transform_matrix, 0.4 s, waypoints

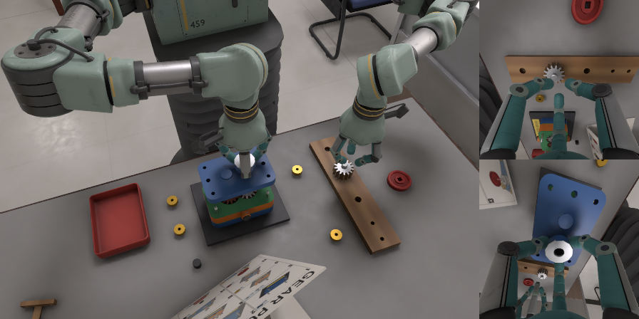R 449 -44 168, 0 0 -100, -97 25 0, 36, tips 0 -26 145, 22 13 145, -22 13 145. L 470 203 100, 0 -1 -100, 87 50 0, 22, tips 0 19 147, 16 -9 146, -16 -10 147. Base. Camera 864 -162 763, -57 15 -80, 31 95 -5
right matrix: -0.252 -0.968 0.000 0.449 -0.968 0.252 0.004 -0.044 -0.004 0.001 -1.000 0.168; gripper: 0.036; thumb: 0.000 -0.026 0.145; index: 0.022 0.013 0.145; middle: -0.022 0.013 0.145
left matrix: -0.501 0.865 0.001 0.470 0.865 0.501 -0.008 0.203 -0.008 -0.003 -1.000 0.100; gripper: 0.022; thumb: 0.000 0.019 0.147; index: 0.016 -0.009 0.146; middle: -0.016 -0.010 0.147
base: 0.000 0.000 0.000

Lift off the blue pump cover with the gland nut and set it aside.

right matrix: -0.253 -0.968 -0.001 0.449 -0.968 0.253 -0.001 -0.045 0.001 0.001 -1.000 0.190; gripper: 0.021; thumb: 0.000 0.003 0.129; index: -0.013 -0.008 0.119; middle: 0.013 -0.007 0.119
left matrix: -0.501 0.865 0.001 0.470 0.865 0.501 -0.009 0.203 -0.008 -0.003 -1.000 0.100; thumb: 0.000 0.019 0.146
